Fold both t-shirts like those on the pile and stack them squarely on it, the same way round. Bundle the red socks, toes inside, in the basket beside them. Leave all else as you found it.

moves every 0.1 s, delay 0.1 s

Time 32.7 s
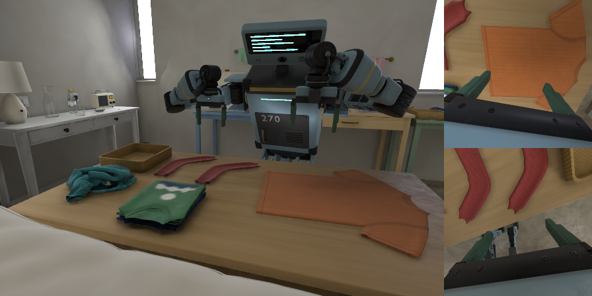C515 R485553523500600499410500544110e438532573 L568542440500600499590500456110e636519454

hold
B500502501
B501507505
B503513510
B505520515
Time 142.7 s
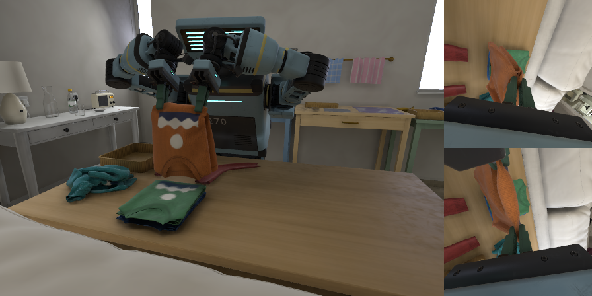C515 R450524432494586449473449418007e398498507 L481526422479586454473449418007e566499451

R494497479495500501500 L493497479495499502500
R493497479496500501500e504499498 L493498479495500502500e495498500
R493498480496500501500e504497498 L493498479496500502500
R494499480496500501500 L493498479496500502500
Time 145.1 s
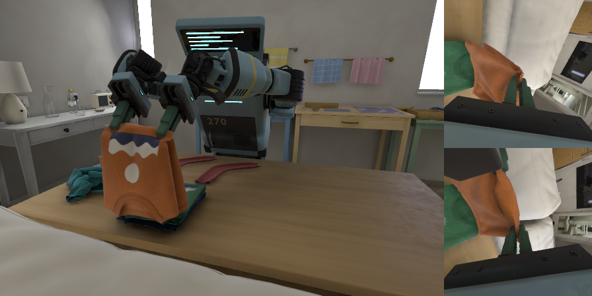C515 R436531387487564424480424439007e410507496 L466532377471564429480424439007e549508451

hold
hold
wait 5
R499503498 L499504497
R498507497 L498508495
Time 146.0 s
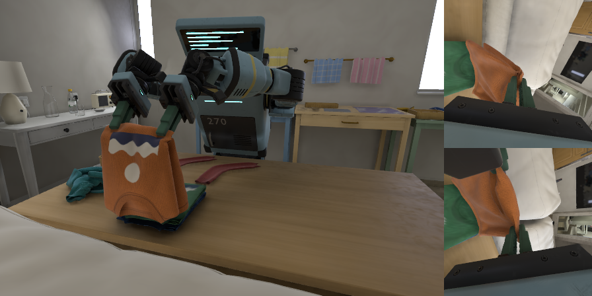C515 R436531387487564424480424439007e410508496 L466532377471564429480423439007e549509451

R498511497 L497512495
R498511498499501501500 L497512497499499500500
R500509502 L499509502
R502506508500500500500 L502505508500500500500
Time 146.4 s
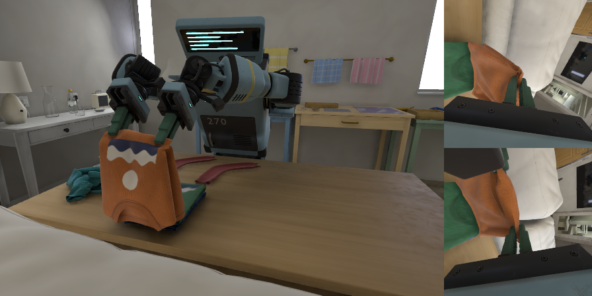C515 R435535386486564424480423439007e410509496 L465536375471564429480423439007e548511451

R504504513 L505503513
R505503517 L506503517
R506503520 L506503520
R505502521 L507502520e515496498
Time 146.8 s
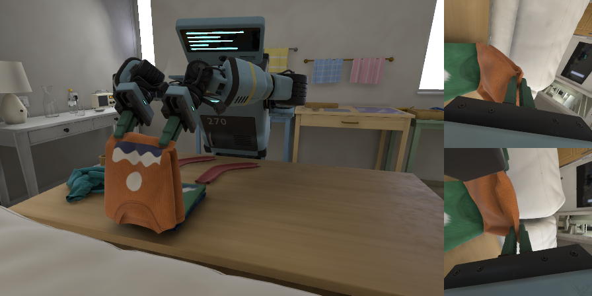C515 R437537391486564424480423439007e406510498 L467538380471564429480423439007e552512450

R506503521 L507502520
R506504519 L506503519
R505506517 L505506517
R505506515 L505506515
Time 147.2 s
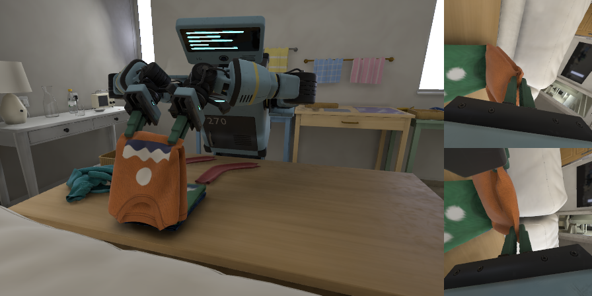C515 R439538400486563424480423439007e400510502 L469539389471564429480423439007e559511449

R504507515 L505507514
R505508515 L505508515
R504510514e494501504 L505509514
R504510514e494501504 L504509514e508500500
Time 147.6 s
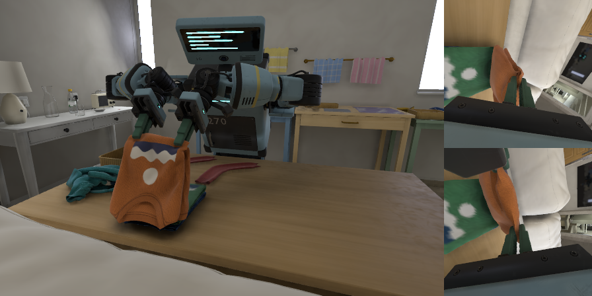C515 R442542408486564424480423439007e396512504 L472543397471564429480423439007e564513448

R505510514e495502504 L504509514e507499500
R504509513 L504508513
R503512512 L504512512
R503510510 L503510510
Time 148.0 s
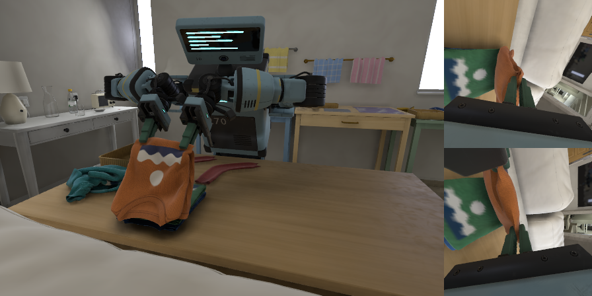C515 R444545413486563424480423439007e395512506 L474547402471564429480423439007e566513448

R503506507 L503507507
R502504504 L502504504
R500502502 L501502502
hold
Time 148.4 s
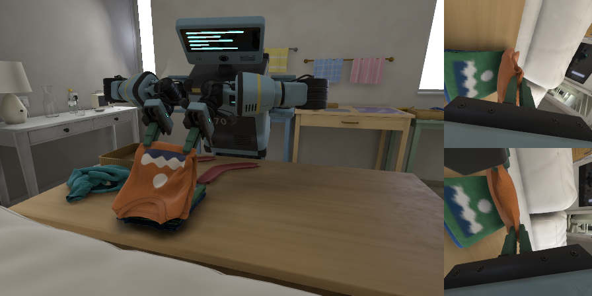C515 R445549416486564424480423439007e393514506 L475550405471564429480424439007e567515448

hold
hold
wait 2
R501502502 L500502503499500500500
R502505505 L501505506
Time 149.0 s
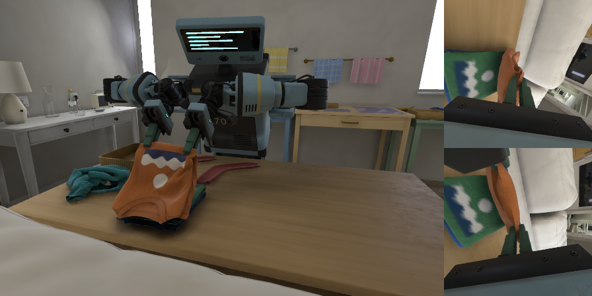C515 R445549417486564424480423439007e393514506 L475550406471564429480423439007e567515448

R502509509499500501500 L503509509498500500500
R502513512498500501500 L503511511
R503514512498500501500 L503513512498500501500
R503514511498500501500 L503513512498499501500
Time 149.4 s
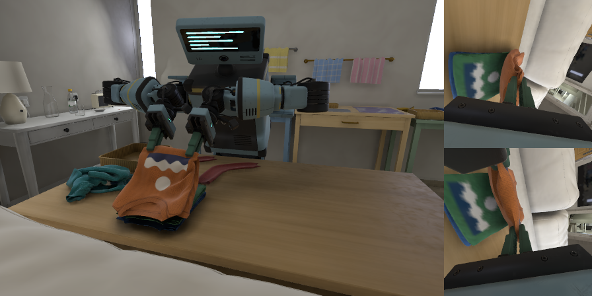C515 R446553421485562423481422441007e392516507 L476554410471563428480422441007e568517448

R503514511498500501500 L503513512498500501500
R502515510498500500500 L503513511498500500500
R503515509498500500500 L503515510498500500500
R503515509 L503515509498500501500
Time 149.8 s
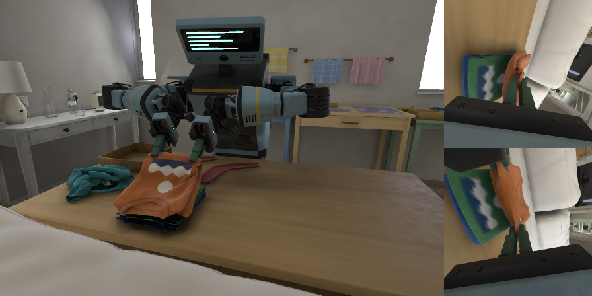C515 R447560425485560421481420443007e391520508 L477560415471560426481420443007e569520448

R503515509498500501500 L503515508498500501500
R502515508e499507501 L503515508497500500500e500506500
R502516507498500501500e499508501 L502515508497500500500
R502516507497500501500e499509501 L502515507498500501500
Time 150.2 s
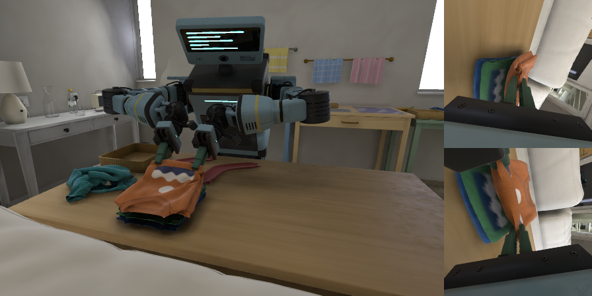C515 R448566429484558420482419445007e390524509 L479567418470557424482418446007e570524448

R502517507497500501500 L502517506498500501500
R502516505497500501500 L502517506497499501500
R502515505 L501515505
R502513504498499500500 L501513504498500501500
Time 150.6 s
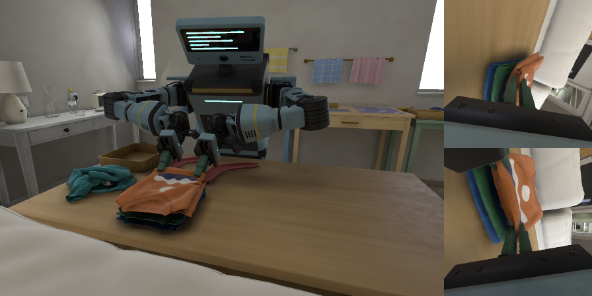C515 R449574432483554418483416448007e390529509 L479574421469554422483416448007e570529448

R501509503 L501509503
R500507502499500501500 L501507502499500500500
hold
hold
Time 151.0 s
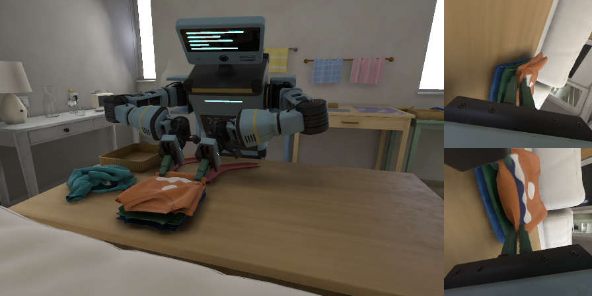C515 R450577433483553417484415450007e390532509 L480577423469552421484415450007e569532448

hold
hold
R500499499500500499505 L500501498501500500505
R499497498500500499508 L500499498501500500507
R499497498 L500497497
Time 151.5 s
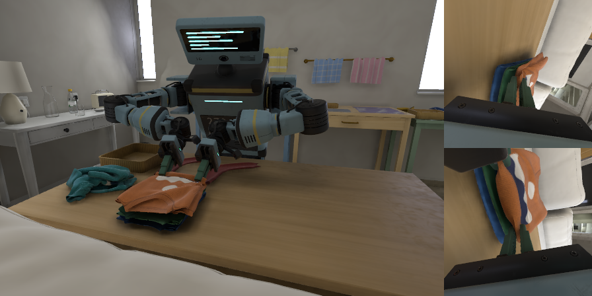C515 R450577433484553417483415450015e390532509 L480577422469552421484415450013e570532448

R499497498500500500507 L500498497501500500508
R499496498 L500496497
R499497498 L500497498
R500498499
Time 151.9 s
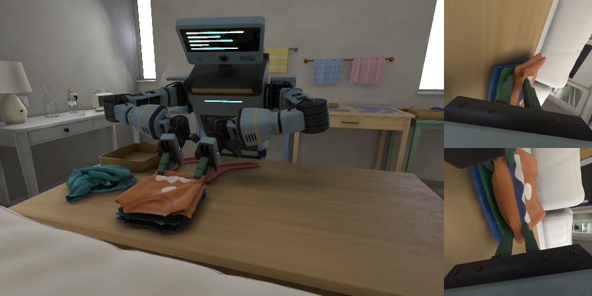C515 R449575432484553417483415449022e390532509 L480576422469553421484415449022e570531448

hold
hold
hold
R501499502 L501499503
R502499505 L502499506500500500503
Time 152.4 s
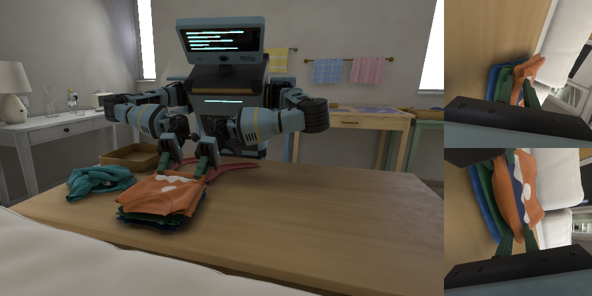C515 R449575432484553417483415449022e390531509 L480575421469553421484415449022e570531448

R503498510 L503498510
R504498513 L503497513e501496499
R505498515e501496499 L504496515500500499497
R504498515501501500500e501497499 L504497516
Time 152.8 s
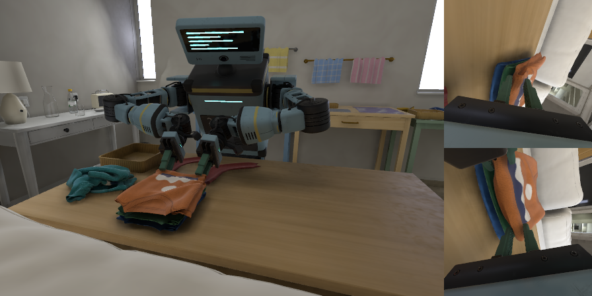C515 R451574437484553417483415450022e390531510 L481574426469553421484415449025e570530448

R505498515502500500500e500499500 L505498515501500499500
R505499515502500500503 L505498515502500499500
R504497514502500500500 L505497514502500500500
R504496513503500499500 L504496513503500499504
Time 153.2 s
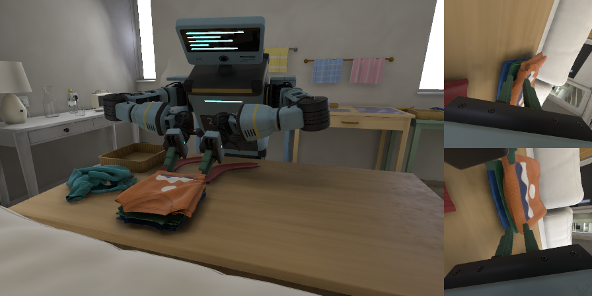C515 R453573443484555418483417448025e390531510 L483573433469555422482417448022e570529448

R503495511504500499500 L504495511504500498500
R503493510505500498500 L503493510505500498505
R503490510506500498500 L503490509506500499500
R503488509506500498504 L503488509506500498500
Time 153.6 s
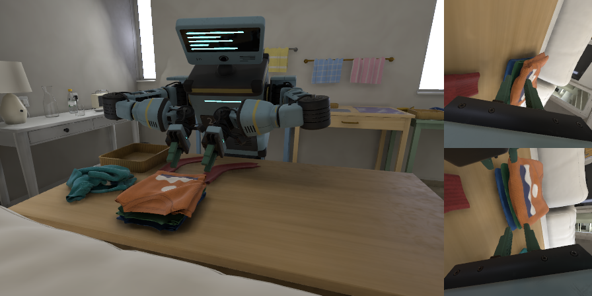C515 R454571448485559421481420443025e389529510 L485571437470560426481420443028e571528448

R503486508506500498500 L503486508506500498500
R502485507505500499500e501485499 L501485507505500498500
R501485505505500499500 L501486505505500498500
R501487504505500499500 L501487504504500499503e501488500
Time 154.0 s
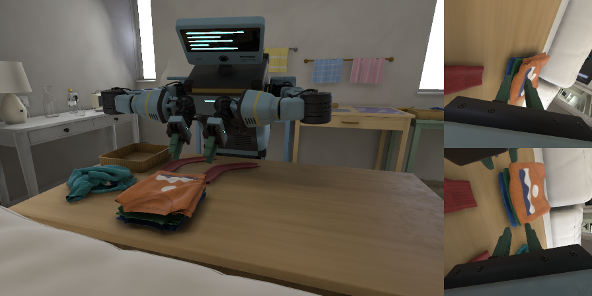C515 R456565451487566426479425437029e389524510 L486565441472567431479426437028e571524448

R501490502503501499500 L501490502503500499500
R501493502502500499500 L501493502502500499500
hold
hold
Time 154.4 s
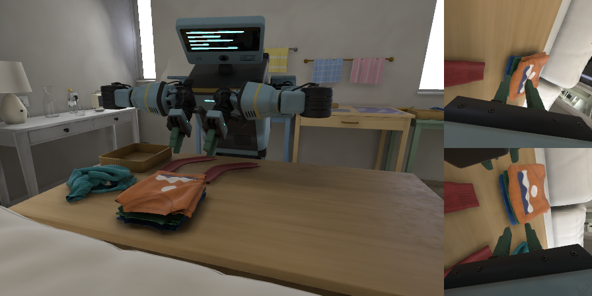C515 R456560453488570430478429433029e389520510 L486560442473571434477429433031e571520448

hold
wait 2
B500498500
B500494500
B500487499
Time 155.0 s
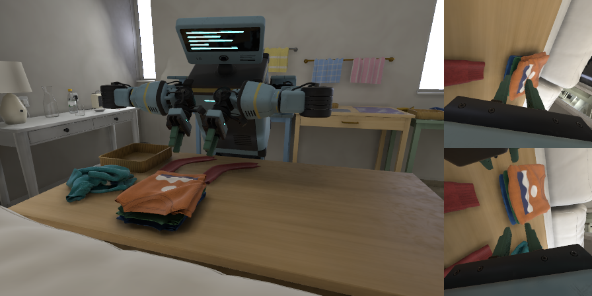C515 R456560453488570430478429433029e388520510 L486560442473571434478429433031e571520448

B499481499
B499475499
B500471499
L499499500 B500468498
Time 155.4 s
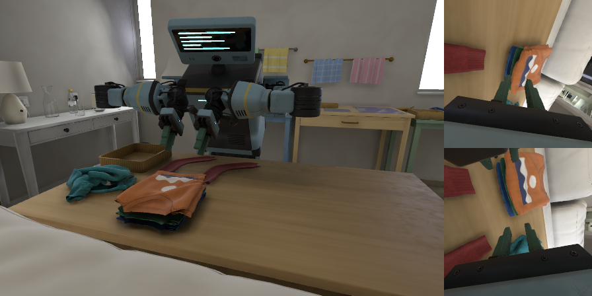C515 R447560456488570430478429433029e381520513 L477560445473570434477429433031e563520450

B499467498
B499466499
B499467499
B499469498
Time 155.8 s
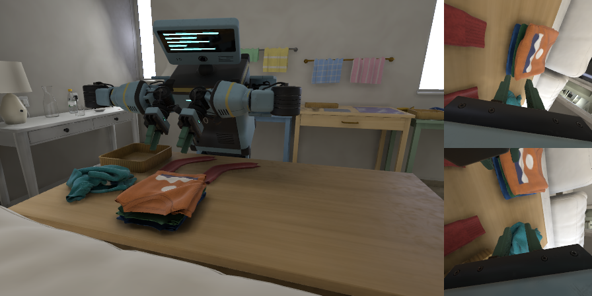C515 R430560462488570430477429433029e364520520 L460560451473570434477429433031e545520456

B500473498
B500478499
B500483500
B499489500
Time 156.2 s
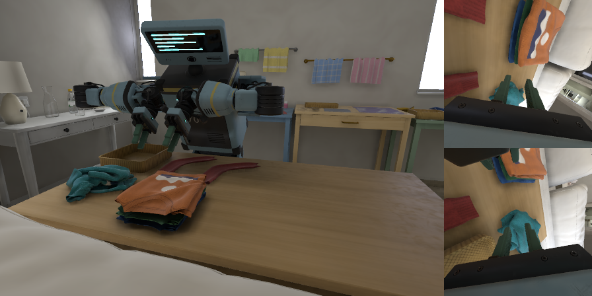C515 R421560465487570430477429433029e355520523 L451560454473571435477429433031e537520458

hold
hold
hold
hold
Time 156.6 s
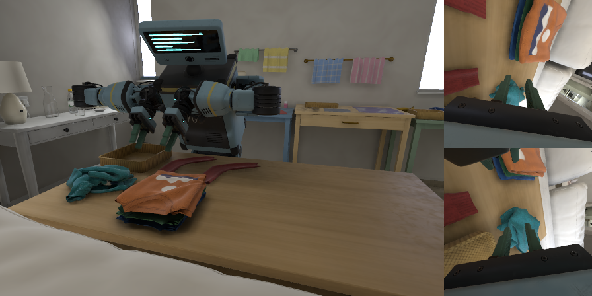C515 R420560466487570430477429433029e353520524 L450560455473570435477429433031e534520459

hold
hold
hold
R497497498500502498503 L498500501501500499500
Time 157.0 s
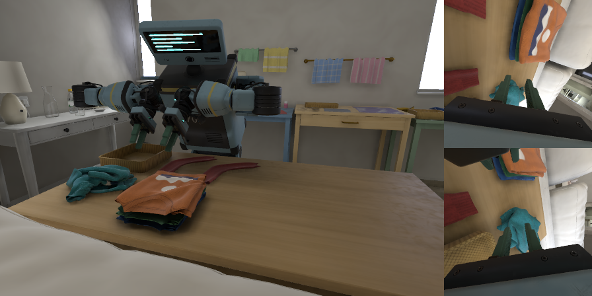C515 R420560466487570430477429433029e353520524 L449560455473571435477429433031e534520459

R494493495501505496505 L495501501503501498500
R490490492502508494500 L491501502505502497500
R488488490502511493503 L489502502507502496500
R487489489502512492500 L488502503507502495500
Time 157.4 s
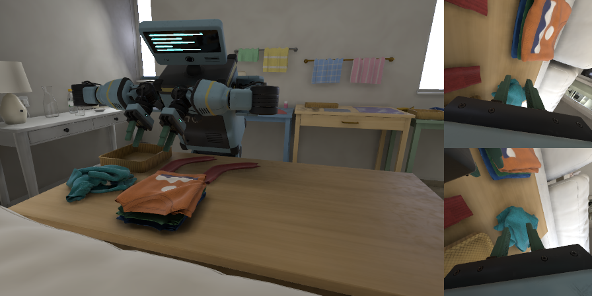C515 R416557463486573433466432434037e352520525 L447560455474575439473434430031e532520459

R487490488502512492500 L488502503507502495500
R486491488502512492500 L489503503507502495500
R487493488502512491505 L489503503507502495500
R488494488502512491500 L489503503508502495500
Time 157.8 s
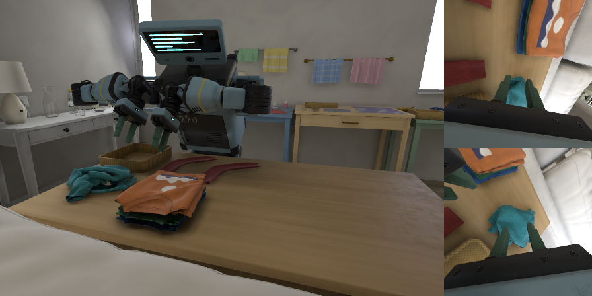C515 R410552458483576438447440441042e351519525 L442562457479583448466444424031e526519460

R488495488502512492503 L490503502508502495500
R489496488502512492500 L490504502507502496500
R490497488502512492503 L490504502507502496500
R490498488502512492500e502498498 L491504502507502495500
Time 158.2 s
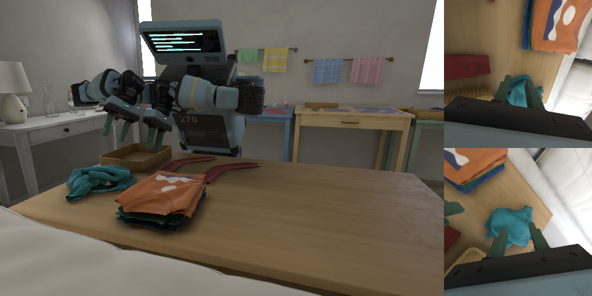C515 R405551453482581443429450450048e352519525 L437563458484590459460456420031e520519460

R491499487502511492500 L492504501507502495500
R491498487501511492500 L492504501507502496500
R492499487501512492505 L492504501507502496500
R492501487501513492500 L492504502506503497500
